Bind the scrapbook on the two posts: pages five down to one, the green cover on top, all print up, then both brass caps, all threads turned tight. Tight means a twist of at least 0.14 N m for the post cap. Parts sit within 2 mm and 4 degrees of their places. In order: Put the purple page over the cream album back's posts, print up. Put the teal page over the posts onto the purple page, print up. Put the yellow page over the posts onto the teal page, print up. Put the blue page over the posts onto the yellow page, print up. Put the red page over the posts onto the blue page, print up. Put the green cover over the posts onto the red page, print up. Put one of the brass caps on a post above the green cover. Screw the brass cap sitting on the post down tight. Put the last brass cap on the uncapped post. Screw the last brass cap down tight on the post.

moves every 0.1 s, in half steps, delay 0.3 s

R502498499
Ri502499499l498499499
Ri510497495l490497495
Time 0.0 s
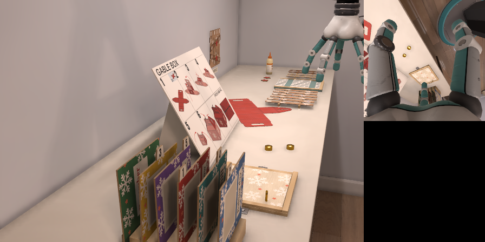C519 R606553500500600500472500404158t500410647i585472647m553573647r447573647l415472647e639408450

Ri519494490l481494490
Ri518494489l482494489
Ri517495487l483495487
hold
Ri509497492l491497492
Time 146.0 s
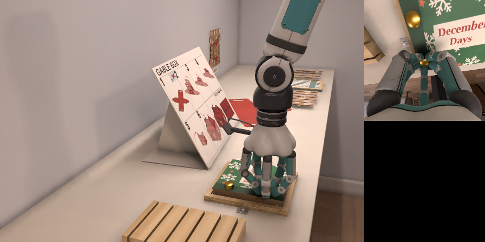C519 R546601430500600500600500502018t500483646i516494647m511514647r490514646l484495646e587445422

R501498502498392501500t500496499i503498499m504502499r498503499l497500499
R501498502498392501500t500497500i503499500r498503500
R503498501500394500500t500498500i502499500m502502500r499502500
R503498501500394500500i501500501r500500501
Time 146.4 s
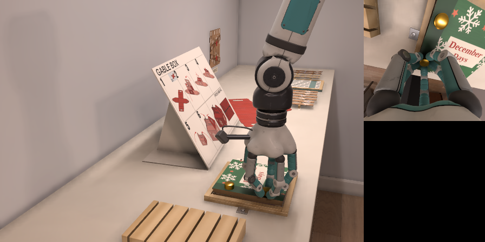C519 R546601430500600500579500561021t500482647i518495646m511515647r489515646l483493646e587445422

R503498501498394501500t500499500r500500501l499500501
R503498501498394501500
R503498501501394502500
R503498501501392502500
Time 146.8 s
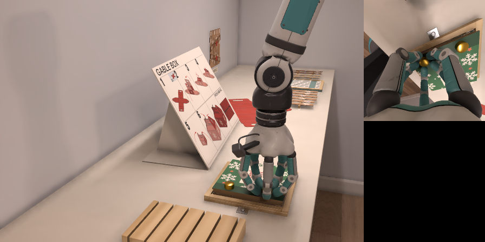C519 R546601430500600500512500599027t500479646i520493646m513517646r487517646l480493646e587445422

R503498501500392500500
R501498502500394500500
R501498502500394500500
R503498501500394500500
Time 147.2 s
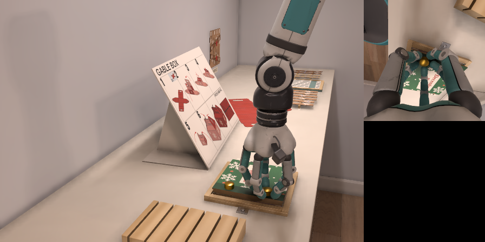C519 R546601430500600500437500578028t500478646i520493647m513517646r487517647l479493647e587445422

R503498501500394500500
R503498501500394500500
R503498501500394500500
R503498501500394500500
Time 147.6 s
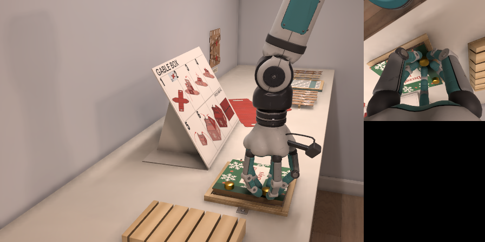C519 R546601430500600500401500510028t500478646i520493647m513517646r487517647l479493647e587445422

R501498502498392501500
R501498502498392501500
R503498501500394500500
R503498501501394502500
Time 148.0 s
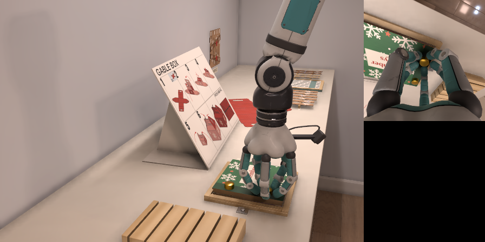C519 R546601430500600500423500436028t500478646i520493647m513517646r487517647l479493647e587445422

R503500501501394502500
R503500501500394500500
R503498501500394500500
R503498501500394500500t500502500i497501500m498499500r502498500l503501500
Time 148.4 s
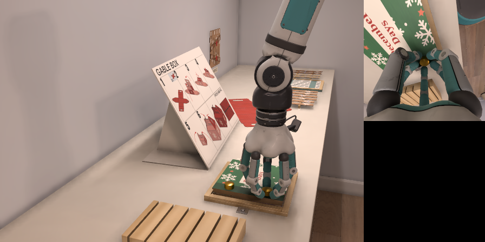C519 R546601430500600500491500400028t500478646i520493647m513517646r487517647l479493647e587445422

R503498501500392500500t500505500i495501500m497497500r503496500l505502500
R503500501498406501500i495502500r503496500l505502500
R503500501498446501500t500505500i495502500m497497500r503496500l505502500
Rt500499500i499500500m497497500r503496500l503501500
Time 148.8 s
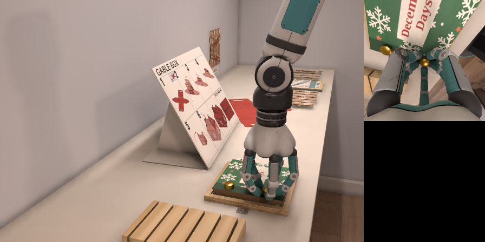C519 R546601430500600500565500424027t500478646i520494647m513517646r487517647l480493647e587445422

R503500501t500501499i497500498m499498499r502498498l503502498
Rt500506497i491501495m496494496r506493495l508504495
R501500502500514500500t500511495i485504492m493489493r509489492l514506492
R501498502500554500500t500511495i483504491m492488492r510487491l516506491
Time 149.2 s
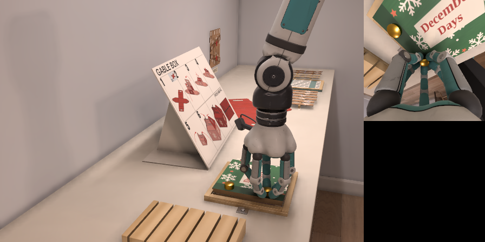C519 R546601430500600499591500459020t500482647i517496648m510515647r489514648l484494648e587445422

R503498501500590500500t500510495l515505491
R503498501500604500500m491488491l515504491
R503498501500606500500i485506491r508486491
R503498501500608500500
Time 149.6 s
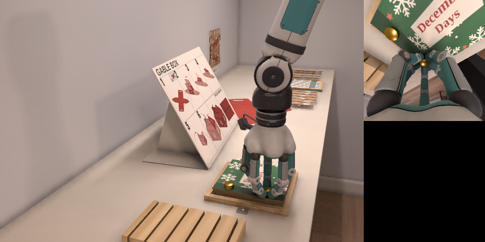C519 R546601430500600499583499444017t500484646i516495646m510514646r491514647l485496647e587445422

R503498501500608500500
R503498501500606500500
R503498501500606500500
R503498501500608500500i485507491m491489492r508486491l515503491
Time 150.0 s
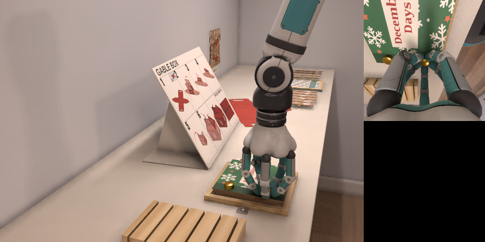C519 R546601430500600500519500402017t500484646i516495646m510513646r491513646l485495646e587445422

R503498501499608498500
R503498501499608498500
R503498501500608500500
R502498499500608500500
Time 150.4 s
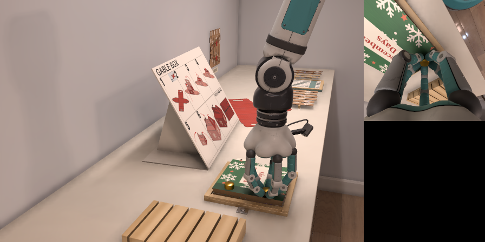C519 R546601430500600500443500418017t500484646i516495646m510513646r491513646l485495646e587445422

R502498499500608500500
R503498501500608500500
R502498499500608500500
R500498500500608500500
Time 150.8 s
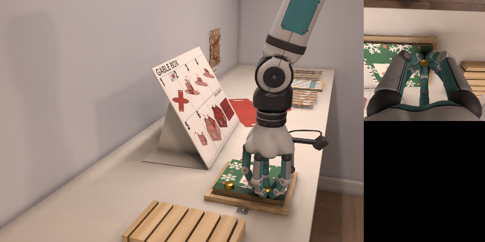C519 R546601430500600500401500483017t500484646i516496646m510513646r491513646l485495646e587445422

R501498502500606500500
R501498502501606502500
R500498500501608502500
R500498500498608501500t500510494i485507491r507487491l515502491
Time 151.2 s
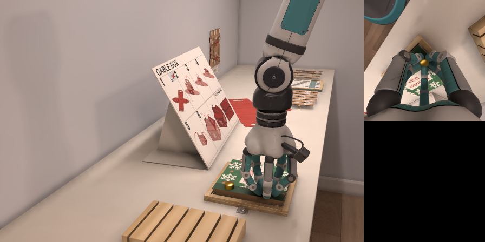C519 R546601430501600500419501559017t500484646i516496646m510513646r491513646l485495646e587445422

R501498502498608501500
R501498502500608500500
R501498502500608500500
R503498501500606500500
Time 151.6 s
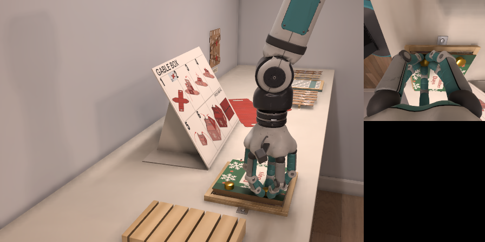C519 R546601430500600500485500599017t500484646i516496646m510513646r491513646l485495646e587445422

R503498501500606500500
R503498501500608500500
R503498501500608500500
R503498501500604500500t500508496i488506493m494490494r507489493l513503493
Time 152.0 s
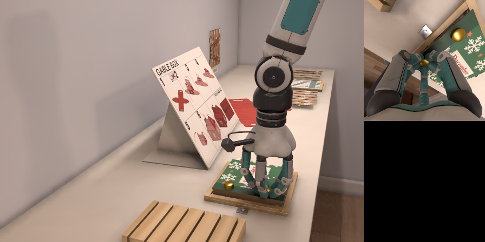C519 R546601430500600500560500580017t500484646i516496646m509514646r490513646l485494646e587445422

R503498501500570500500t500504498i495503497m497496497r503495497l506501497
R503498501500522500500t500499500i500500501m500501500r499500500l500499500
R503498501500466500500i501500500r499500500
R503498501500422500500r500501500l499500500
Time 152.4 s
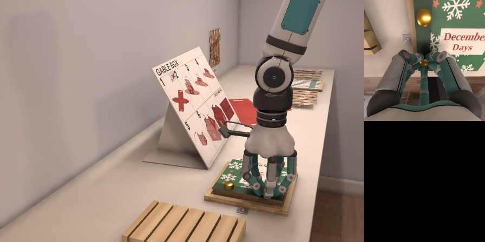C519 R546601430500600500599500513017t500484646i516496646m510514646r490513646l485494646e587445422

R503498501500400500500t500500499i501499499m501500499r500501499
R503498501500394500500t500498499i501498499m502501499r499502499l498501499
R503498501500392500500t500497500i502498500m503502500r499503500l497500500
R501498502500394500500m502502500r499502500
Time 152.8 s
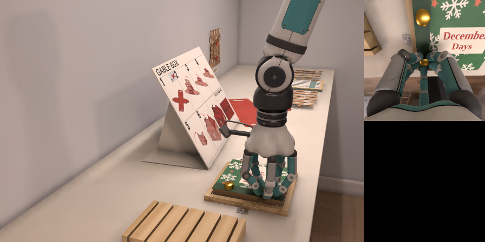C519 R546601430500600500596500530020t500482646i518496647m510515646r488514647l484492647e587445422

R501498502500394500500i502499500m500501500l498499500
R503498501498394501500m500500501r499501500l498500500
R503498501498394501500t500499500i501499500m500500501
R501498502500394500500
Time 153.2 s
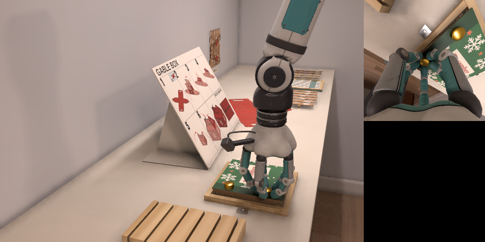C519 R546601430500600500554500584025t500480646i519495646m512517646r488516646l482493646e587445422

R501498502500392500500
R503498501500392500500
R503498501500394500500m501500500
R503498501500394500500
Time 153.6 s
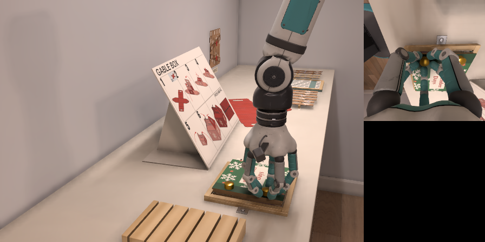C519 R546601430500600500469500595027t500478646i521494646m512517646r487517646l480493646e587445422

R503498501498394501500
R503498501498394501500
R503498501501394502500
R503498501501394502500
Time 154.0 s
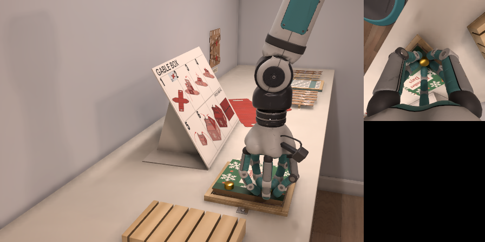C519 R546601430500600500410500545027t500478646i521493646m513517646r487517646l480493646e587445422

R501498502500394500500
R501498502500394500500
R503498501500394500500
R503498501500394500500
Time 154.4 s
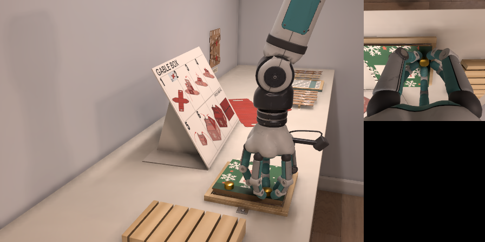C519 R546601430500600500405500468028t500478646i521493646m513517646r487517646l480493646e587445422

R503498501500394500500
R503500501500394500500
R503500501500394500500
R501498502498392501500
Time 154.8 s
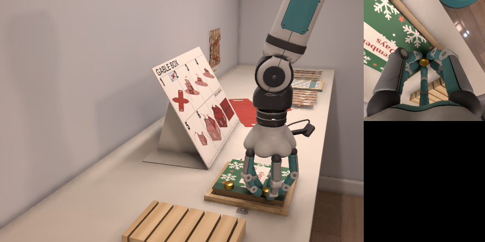C519 R546601430500600500456500410028t500478646i521493646m513517646r487517646l480493646e587445422

R503498501498392501500
R503500501501394502500t500503500i497501500m498498500r502498500l503501500
R503500501501394502500t500504500i496501500m497497500r503497500l504502500
R503498501500414500500t500504500m497497500l504502500
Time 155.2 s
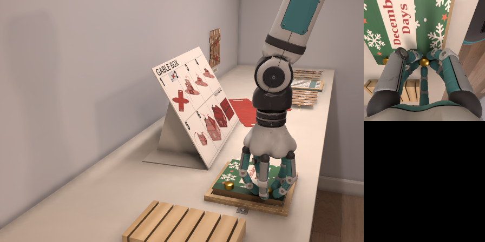C519 R546601430500600500534499406028t500478646i521493646m513517646r487517646l480493646e587445422

R503500501500456500500t500504500i496501500m498496500r503497500l504502500
R503500501t500499500i496501500m498496500r503497500l500501500
Rt500501499i498500499m499498499r501499499l502501499
R503500501500500500500t500506497i493502496m496494496r504495496l508503496
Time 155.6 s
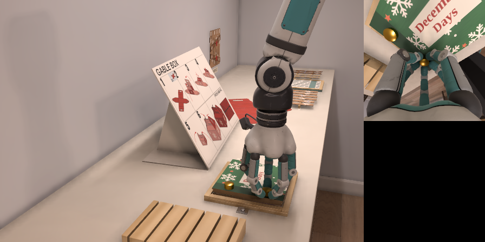C519 R546601430500600500588500453021t500481646i518494646m510515646r489515646l483494647e587445422

R501500502498520501500t500510495i488504493m493490493r507490493l514505492
R501500502498562501500t500511494i486505491m492487491r508488492l516505491
R503498501500594500500t500510495
R503498501500606500500
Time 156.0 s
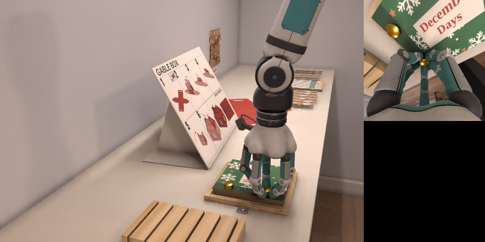C519 R546601430500600500591500458019t500482646i516494646m509514647r490514646l483494647e587445422

R503498501500606500500l515503492
R503498501500606500500m491489492r507489493
R503498501500608500500
R503498501499608498500
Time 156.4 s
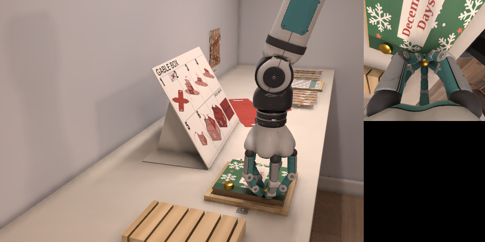C519 R546601430500600500552500414017t500483646i516495646m509513646r491513645l485495646e587445422

R503498501499606498500
R503498501500606500500
R503498501500606500500
R503498501500608500500
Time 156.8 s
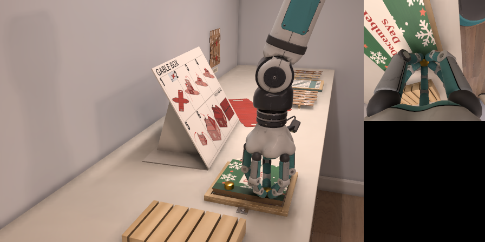C519 R546601430500600500475500403017t500483646i516495646m509514646r491513645l485495646e587445422

R503498501500608500500
R503498501500606500500
R503498501498606501500i487504493m493488493l515502492
R503498501498608501500
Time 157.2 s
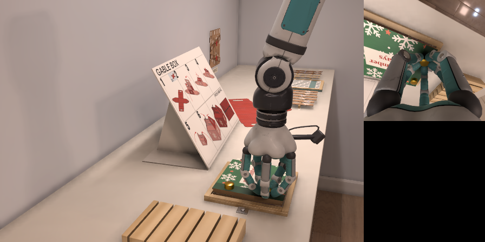C519 R546601430500600500414500450017t500483646i516495646m509514646r491513646l485495646e587445422

R503498501499608498500
R503498501499606498500
R502498499500606500500
R502498499500608500500
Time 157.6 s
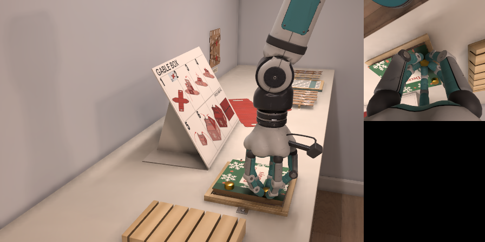C519 R546601430500600500404500527017t500483646i516495646m509514646r491513646l485495646e587445422

R503498501500608500500
R503498501500606500500
R502498499500606500500
R500498500500608500500
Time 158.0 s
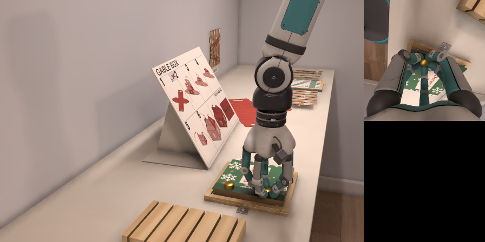C519 R546601430501600500451500587017t500483646i516495646m509513646r491513646l485495646e587445422

R500498500501608502500
R500498500501606502500
R500498500500606500500
R501498502500608500500
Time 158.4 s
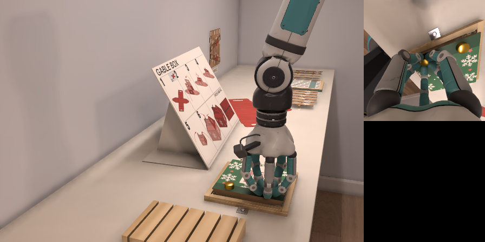C519 R546601430501600500518500598017t500483646i516495646m509513646r491513646l485495646e587446422

R501498502500608500500
R501498502500598500500t500508496i490504494m494491494r505492495l512502494
R501498502500560500500t500503498i496501498m498497498r502497498l504501498
R501498502500512500500t500499500i501500500m501500500r500501500l499500500
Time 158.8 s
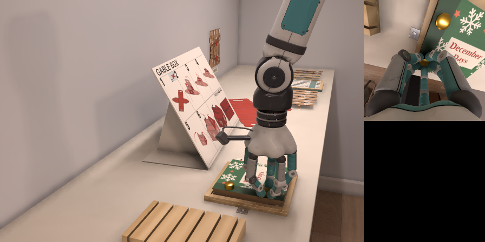C519 R546601430500600500588500547017t500483646i516495646m509513646r491513646l485495646e587445422

R501498502501456502500
R503498501501414502500t500499500i501500500m501500500r499500500l499499500
R503498501500396500500t500499500i501499500m501500500
R501498502500394500500t500497500i502499500m502501500r499502500l498500500
